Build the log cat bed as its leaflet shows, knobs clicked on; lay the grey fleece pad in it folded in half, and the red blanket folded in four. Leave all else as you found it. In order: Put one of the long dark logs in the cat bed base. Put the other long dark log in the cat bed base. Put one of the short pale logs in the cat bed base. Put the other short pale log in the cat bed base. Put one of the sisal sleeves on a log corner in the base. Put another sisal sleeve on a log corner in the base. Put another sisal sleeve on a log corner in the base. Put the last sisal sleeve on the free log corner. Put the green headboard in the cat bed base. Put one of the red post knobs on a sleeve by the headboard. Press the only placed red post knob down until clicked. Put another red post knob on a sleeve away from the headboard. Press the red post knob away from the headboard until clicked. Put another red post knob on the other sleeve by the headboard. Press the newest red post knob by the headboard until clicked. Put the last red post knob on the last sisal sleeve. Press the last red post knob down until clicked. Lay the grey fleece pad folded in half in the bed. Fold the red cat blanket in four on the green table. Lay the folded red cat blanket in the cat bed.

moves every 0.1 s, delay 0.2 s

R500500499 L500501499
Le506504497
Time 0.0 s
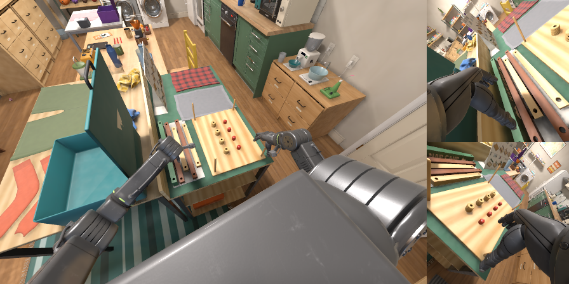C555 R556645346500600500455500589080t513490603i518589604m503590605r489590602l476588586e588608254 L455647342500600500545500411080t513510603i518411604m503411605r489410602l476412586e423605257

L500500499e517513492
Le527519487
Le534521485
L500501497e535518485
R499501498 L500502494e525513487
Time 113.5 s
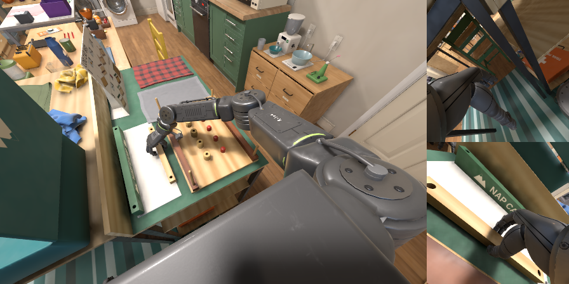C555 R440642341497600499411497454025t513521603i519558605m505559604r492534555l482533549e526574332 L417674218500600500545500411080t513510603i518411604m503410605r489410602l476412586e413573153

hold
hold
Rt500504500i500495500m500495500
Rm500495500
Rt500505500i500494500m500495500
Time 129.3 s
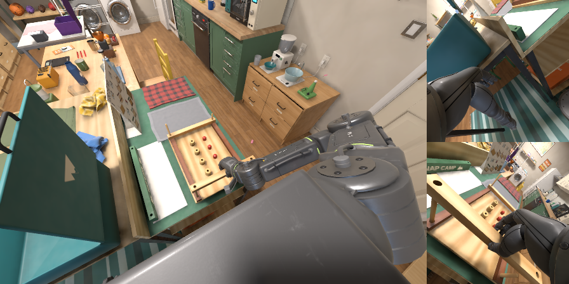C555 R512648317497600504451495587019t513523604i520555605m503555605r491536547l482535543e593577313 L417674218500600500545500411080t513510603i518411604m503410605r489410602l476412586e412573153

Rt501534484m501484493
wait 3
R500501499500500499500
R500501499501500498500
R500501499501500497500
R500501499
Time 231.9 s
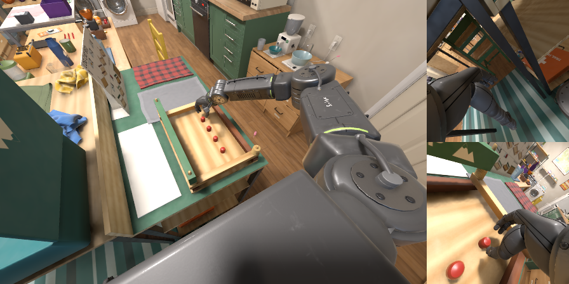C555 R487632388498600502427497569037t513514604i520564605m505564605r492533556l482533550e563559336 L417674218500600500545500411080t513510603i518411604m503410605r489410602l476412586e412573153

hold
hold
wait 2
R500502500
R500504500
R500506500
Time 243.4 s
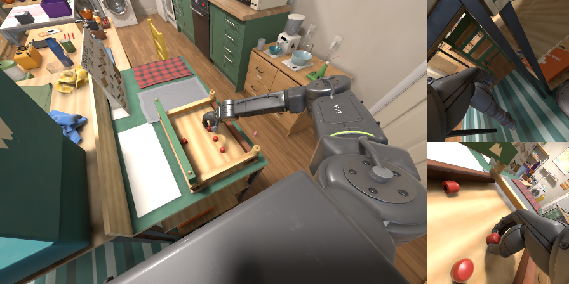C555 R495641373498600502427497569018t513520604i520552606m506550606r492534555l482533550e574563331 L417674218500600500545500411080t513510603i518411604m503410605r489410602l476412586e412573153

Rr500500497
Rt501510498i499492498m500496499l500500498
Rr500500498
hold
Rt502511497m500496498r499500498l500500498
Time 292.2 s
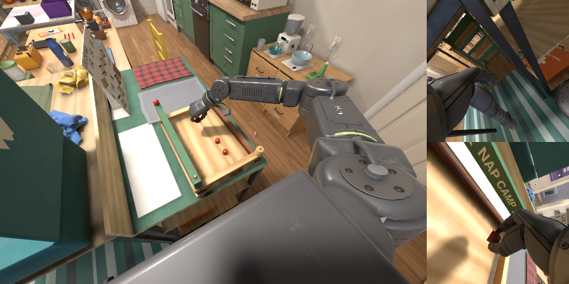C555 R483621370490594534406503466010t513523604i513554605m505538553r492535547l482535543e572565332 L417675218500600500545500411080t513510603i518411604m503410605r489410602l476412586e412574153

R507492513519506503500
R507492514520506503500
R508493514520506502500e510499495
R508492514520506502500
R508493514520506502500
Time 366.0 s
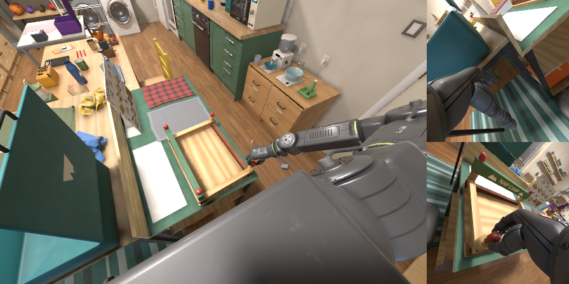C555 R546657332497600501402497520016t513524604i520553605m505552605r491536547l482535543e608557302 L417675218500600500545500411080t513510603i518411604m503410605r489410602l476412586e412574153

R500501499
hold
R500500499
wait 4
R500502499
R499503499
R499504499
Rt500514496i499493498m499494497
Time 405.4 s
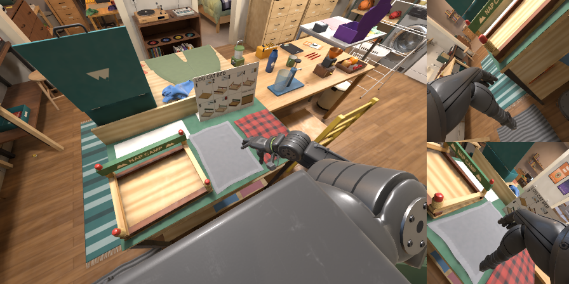C555 R539631329498600503434496575080t512490603i517587605m503589605r490590602l477588586e605585257 L417673218500600500545500411080t513510603i518411604m503410605r489410602l476412586e408572151

B502457498
B502469498
B501482499
hold
hold
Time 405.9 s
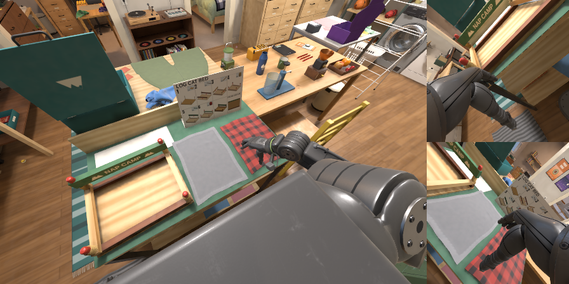C556 R538632328497600503434496575080t512490603i517587605m503589605r490590602l477588586e606585258 L416673218499600500545500411080t513510603i518411604m503410605r489410602l476412586e409571151

hold
hold
hold
hold
hold
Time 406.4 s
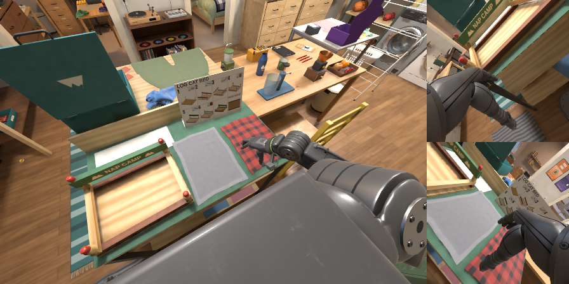C555 R539631329498600503434496575080t512490603i517587605m503589605r490590602l477588586e610585260 L417674219500600500545500411080t513510603i518411604m503410605r489410602l476412586e412571154

hold
hold
hold
hold
hold
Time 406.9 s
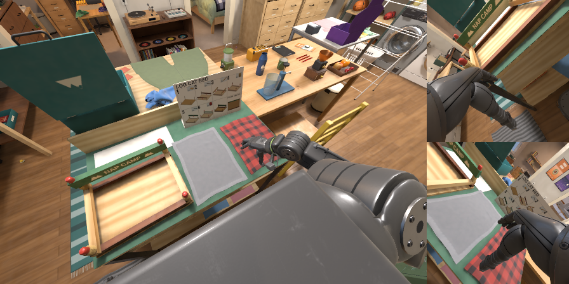C555 R539631329498600503434496575080t512490603i517587605m503589605r490590602l477588586e609585259 L417674218500600500545500411080t513510603i518411604m503410605r489410602l476412586e412571153

hold
hold
hold
hold
hold
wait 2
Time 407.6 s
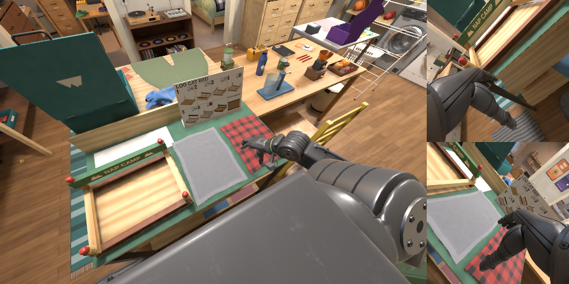C555 R538631329498600503434496575080t512490603i517587605m503589605r490590602l477588586e609585259 L417674218500600500545500411080t513510603i518411604m503410605r489410602l476412586e412571153

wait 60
R499501502t500510501i500495500m500494500r500495500l500496502 L499497504501500500500t500495501i500505501m500505500r500505500l500503502
R498502503m500489500r500489500l500492504 L498494508502500501500t500490501i500510501m500511500r500511500l500508504
R497503506500501500500i500497500m500494500r500494500 L497489515503500502500t500492502i500505501m500504500r500507500l500505503
R495504508m500495500r500495500 L495484521504501502500t500477502i500511502m500507500r500506500l500505502
R493505510500502500500r500497500 L494478530506501503500t500498500i500502500m500503500r500502500l500501500
R491507512500502500500 L492475538507501503500t500488500i500507500m500505500l500501501
R490508515500503500500t500505501i500505499 L491474548507501504500t500510498i500495499m500501500e482507515
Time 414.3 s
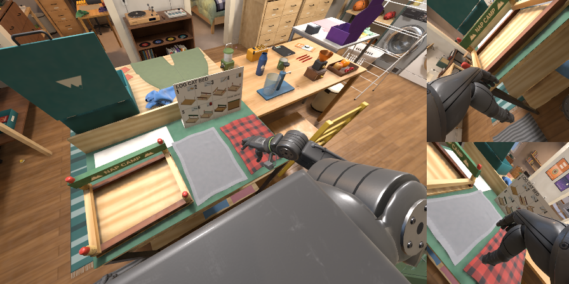C555 R538632331498600503435496576068t512500604i517579607m503581605r490582602l477581589e608586261 L416670223498600503545503411066t513498606i518420606m503418605r490419602l476419589e411571154

R489510518500503500500t500500501i501506498 L491476555506501503500t500499500i499500500m500502500
R487511520500503500500t500499500i501502498 L492481561t500508499i500497499m500499500
R485512523500504500500i500500499 L494487564501500500500t500504499
R484514524500504500500i500501499 L494491565499499499500
R482514526500505501500i500503498 L496492565
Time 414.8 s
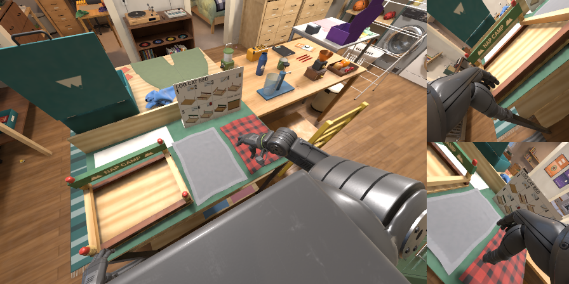C555 R533636337498600503438496578067t512501605i518582606m503579605r490579602l477580589e604592267 L413660243494599512544513411060t513496605i517423606m503423605r490420602l476420590e404575161

R482515527500504501500i500503498 L499493565499499499500
R482515528500505500500t500502500i500507498m500499500 L504493565499500499500
R482516528500505500500t501508501i500504499m500498500 L512495564499500499500e508544550
R481516527500505500500t501513501i500501500m500496500 L519495563499500499500
R482518526500505500500t501513500i500497500 L527497560
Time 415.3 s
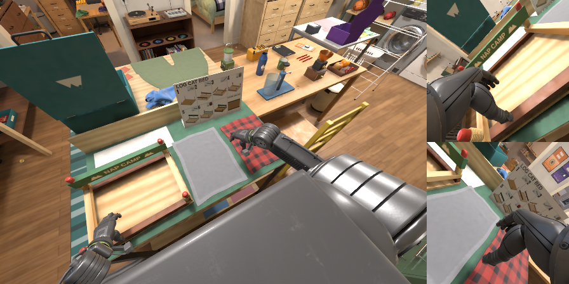C555 R526642348498600503443497582066t512500604i517580607m503579605r490579602l477580589e595600276 L412658270495599509545511411066t512500604i518421605m503421605r490420602l476420590e402593177

R483520524501505500500t500494499i500500499m500502500 L532498557499500499500
R486523520501505501500t499489499i500499498 L536498555
R488526516501504501500 L537498554499500499500
R491527512500504500500 L537498554e528522558
R493526509500504500500 L537499554499500499500
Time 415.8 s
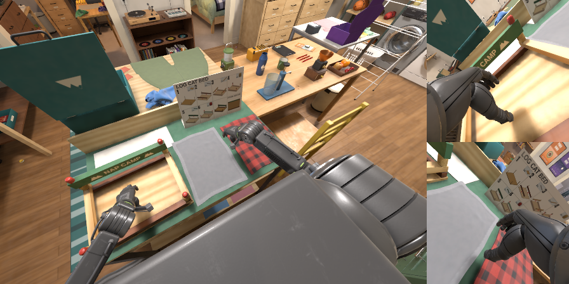C555 R519651359499600503449497586061t513505605i517579606m503578605r490579602l477580589e583608283 L423657296496600507545508411066t512500604i518421605m503421605r490420602l476420590e411611200

R494524506 L537499554
R496522504501503500500 L538499552499501499500
R497519502 L541500550
R499517501 L544502546499500499500
R499516500 L548504541
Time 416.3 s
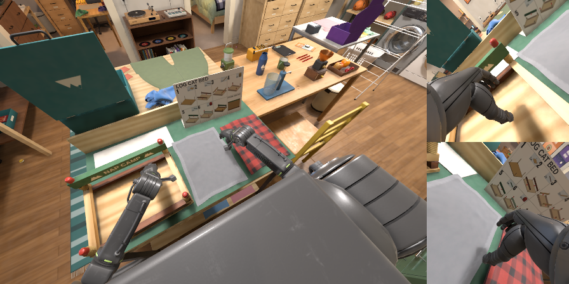C555 R516662364498600502454497589066t512500604i517579605m503579605r490579602l477580589e575612284 L439657319497600505545506411066t512500604i518421605m503421605r490420602l476420590e424618224

R499515500 L549507536e536493542
R499515500 L545511529500500499500e529490537
R499515500 L538514522e518488533
R499515499 L527519515e509488527
R499516499 L519522510e504489522
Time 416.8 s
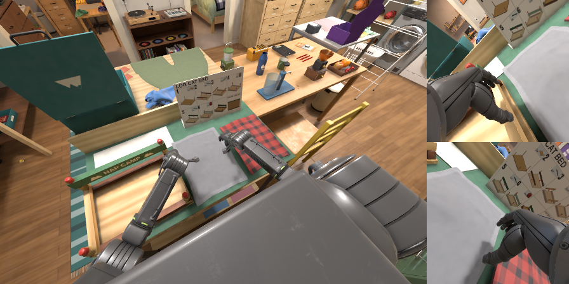C556 R515669364499600503455497589066t512500604i517579605m503579605r490579602l477580590e571613284 L459659336498600503545504411066t512500604i518421605m503421605r490420602l476420590e440616244

R499516498 L511525505e501490518
R499516498 L507526502e500491515
R500515498 L502527500e499492513
R500515499 L500528499e500493512
R500514499 L499528499e502493512
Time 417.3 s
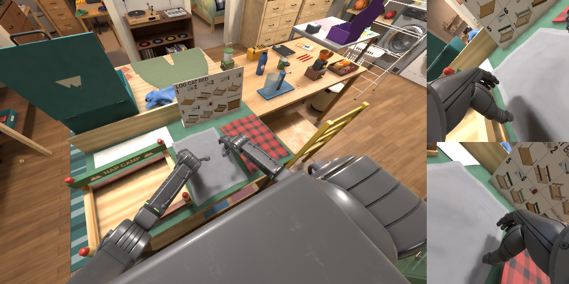C556 R515676364498600503455497589066t512500604i517579605m503579605r490579602l477580590e569614284 L468669341498600503545504411066t512500604i518421605m503421605r490420602l476420590e443611253

R499512499 L499527499e505492513
R500509499 L500522499e506493511
R500506499 L499516498e505494509
L499509498
hold
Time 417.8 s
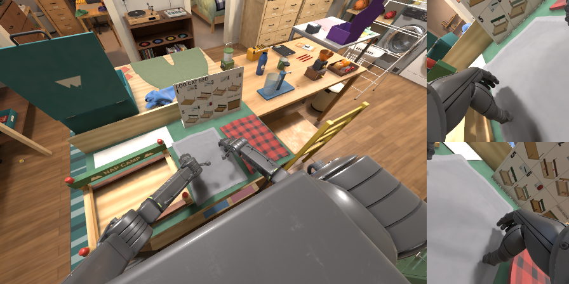C556 R515683364498600503455497589066t512500604i517579605m503579605r490579602l477580590e567615284 L468681341498600503545504411066t512500604i518421605m503421605r490420602l476420590e444608258

hold
hold
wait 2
R500498498 L500498498
R500497498 L500497498
hold
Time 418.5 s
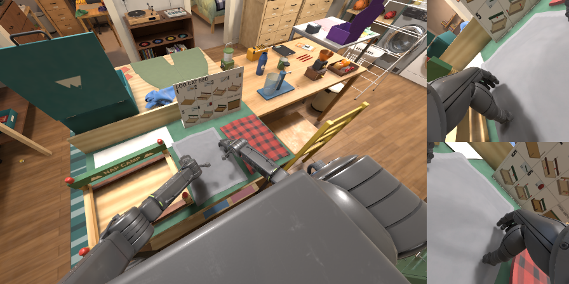C556 R515684364498600503455497589066t512500604i517579605m503579605r490579602l477580590e566615284 L468683341498600503545504411066t512500604i518421605m503421605r490420602l476420590e445608259

hold
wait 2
R499501499 L500501498499500500500
R499504499499500500500 L500504498
R499507499499500499500 L500507499498500499500
R500508499498501499500 L500508499
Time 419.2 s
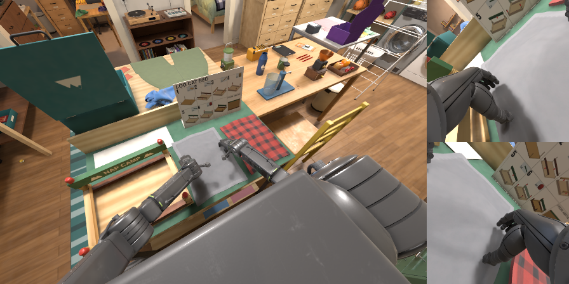C556 R515683364498600503455497589066t512500604i517579605m503579605r490579602l477580590e566615284 L468683341498600503545503411066t512500604i518421605m503421605r490420602l476420590e444608259

R500507499 L500507499
R500505499 L500505499
R500504498 L500504499
R500503498
Li500501500
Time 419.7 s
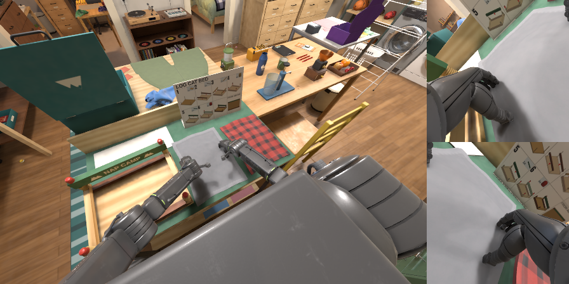C555 R515686365499600501455499589066t512500604i517579605m503579605r490579602l477580590e565615286 L469686341499600501545502411066t512500604i517421605m503421605r490420602l476420590e447607261

Ri501499501
Rt501499501m501499501
L500503498500501500500
Rt502499500 Lt501500501
Rt501497500i501501500
Rt501503500i500499500m500499500r500495500l500495502 L499503498500500500500t502500501i501501501
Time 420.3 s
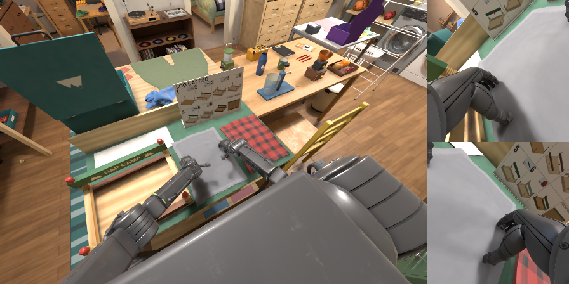C555 R515686365499600501455499590065t512501605i517578606m503579605r490579602l477580590e564615286 L468686342499600501545501411066t512500604i517421605m503421605r490420602l476420590e448607262

Rt501512501i500494501m500496500 L499503498t501497500i501505500m501504500r500504500l501501501
R500503498t502526498i500487500m500493499 L499502498m501505500r500505500l501502501
R500502498t503539494i500480499m500489499 Li500504500r500505500l500503501
R500502499t503537493i499481499m500489499r500498500l500499500 Lt501496500i500506500m500505500r500505500l500505501
Rt503535488i499480496m500486498r500493500l500494500 Lt501495500m500505500r500505500
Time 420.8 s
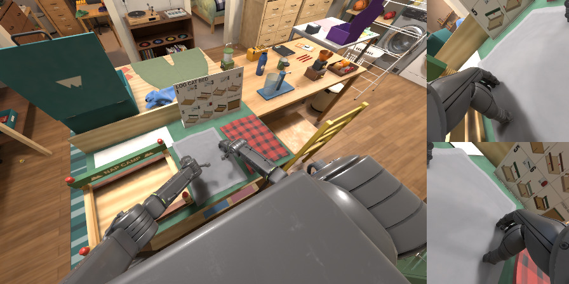C555 R515686365499600501455499590060t512503605i518576606m503577605r490574602l477576591e564615286 L469686342500600501545501411064t512500605i518424605m503422605r490424602l477421590e447607262

Rt502523489i500478494m500482497r500488500l500489500 Lm500505500r500505500l500507501
Ri500479494m500483498r500485500l500485500 Lt501496500i500506500m500505500r500505500l500506500
Rt501509496i500483495m500488498r500486500l500487500 Lt501498500m500505500r500505500l500506500
Rt501511495i499482495m501489498r500489500l500490500 Lr500505500l500505500
R501502498t501512494i499482494m501489497r500493500l500494500 Li500505500m500505500r500505500l500505500
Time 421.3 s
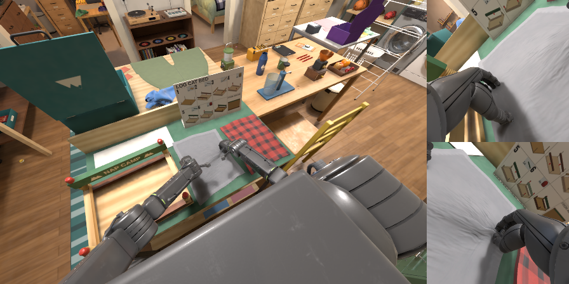C555 R515686365499600501455498589003t515542597i518557604m503558604r490563602l477564592e565615285 L469686342499600501545501411061t512500604i518428605m504425605r490431602l477430592e447607261

R501503498t501513493i499481493m500489497r500495500l500495500 Li500505500m500505500r500505500l500505500
Rt501514492i500480493m500489496r500496500 Lr500505500l500505500
Rr500496499 Li499505500m500505500r500505500l500505500
Rt501515492m501488496l500498500 Lm500505500r500505500l500505500
Ri499480492r500496499 L500503498i500505500r500505500l500505500
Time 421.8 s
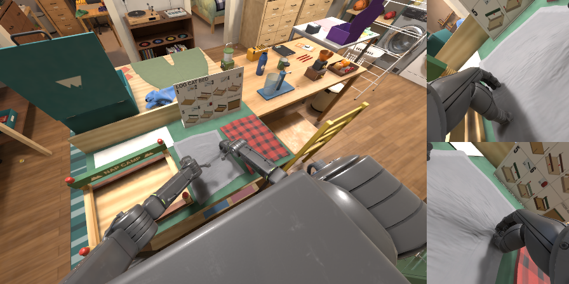C555 R515686365499600502455498589001t515541598i517556605m503555605r490552603l476552592e565615286 L469686342499600501545501411058t512500604i518431605m504428605r490439602l477438592e447607261

Rt501516491i498479492m500488496l500498500 Li500505500m500505500r500505500l500505500
L499502498r500505500l500505500
Rr500498500 Li500505500m500505500r500505500l500505500
Rm501487496 Li500505500m500505500r500505500l500505500
R502503498 L500502497i500505500m500505500r500505500l500505500
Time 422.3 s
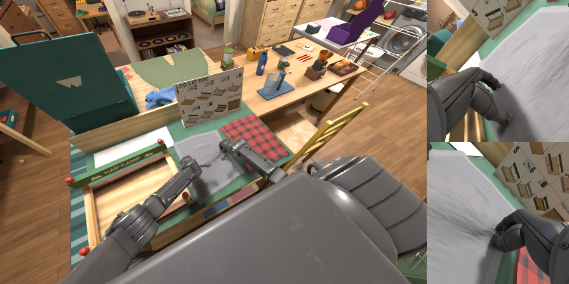C555 R515686365499600502455498589001t514541598i516555605m503555605r489549602l476550592e565615286 L469686342499600501545502411056t512500604i518433606m503429605r490447602l477446592e448607261

Rm501487495l500499500 L500502497i500506500m500505500r500505500l500505500
Rt503517490i502478492r500498500 Lm500506500r500505500l500505500
R502502497 Li500507499r500505500l501505500
Li500508499m500506499r500505500l501506500
R501503497t500519490m500487495r500498499l501499500 Li500508499m500501499r500506500
